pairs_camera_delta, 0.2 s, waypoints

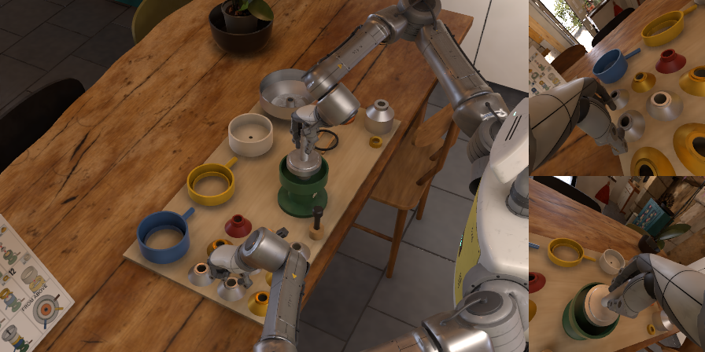R 102 -79 1699, 1 69 72, -51 -62 60, 13, tips 16 34 134, 27 62 135, 7 64 135, -11 46 60. L -81 248 1607, 1 69 72, 87 35 -35, 24, tips 15 -22 122, 17 -79 124, 7 -47 80, -11 -43 71. Base. Camera 1396, -1 -69 -72

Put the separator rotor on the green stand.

R: position x=+0 y=+19 z=+17 rotation rx=-0.5 ry=-0.1 rz=+0.2 grip=-13 thumb thumb_x=+1 thumb_y=+21 thumb_z=-7 index index_x=-2 index_y=-9 index_z=-3 middle middle_x=-1 middle_y=-12 middle_z=-6 ring ring_x=+0 ring_y=+0 ring_z=+0 | L: position x=+0 y=+0 z=+0 rotation rx=+0.2 ry=-0.1 rz=+0.0 grip=-1 thumb thumb_x=+0 thumb_y=+0 thumb_z=+1 index index_x=+0 index_y=+0 index_z=+0 middle middle_x=+0 middle_y=+0 middle_z=+1 ring ring_x=+0 ring_y=+0 ring_z=+0 | base forward=-1 left=+0 turn_left=+0.0
